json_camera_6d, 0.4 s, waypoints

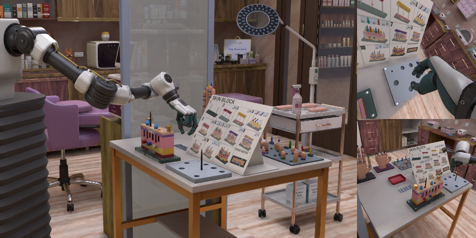R 33 51 2008, -2 98 19, 93 9 -36, 16, tips 15 31 124, 24 62 125, 6 62 125, -10 40 66, -22 39 60. Base. Camera 588, 0 -98 -19
{"arm": {"position": [0.033, 0.051, 2.008], "rotation": [0.372, -0.167, 0.913, 0.928, 0.088, -0.362], "gripper": 0.016, "thumb": [0.015, 0.031, 0.124], "index": [0.024, 0.062, 0.125], "middle": [0.006, 0.062, 0.125], "ring": [-0.010, 0.040, 0.066], "little": [-0.022, 0.039, 0.060]}, "base": [0.000, 0.000, 0.000]}

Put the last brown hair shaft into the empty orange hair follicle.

{"arm": {"position": [0.091, 0.094, 1.933], "rotation": [0.665, -0.142, 0.734, 0.747, 0.126, -0.653], "gripper": 0.017, "thumb": [0.015, 0.031, 0.124], "index": [0.023, 0.062, 0.125], "middle": [0.006, 0.063, 0.125], "ring": [-0.010, 0.040, 0.066], "little": [-0.022, 0.039, 0.060]}, "base": [0.000, 0.000, 0.000]}
